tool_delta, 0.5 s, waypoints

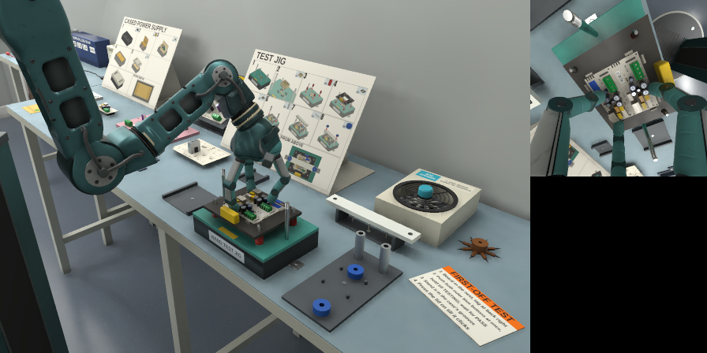R -23 471 819, -1 100 0, -97 -1 25, 67, tips 0 -31 152, 49 28 152, -33 19 153. Base. Camera 567, 0 46 89, 100 1 0

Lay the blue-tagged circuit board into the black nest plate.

R500500500500500500514t500492500i506503500m493503500 B500500500
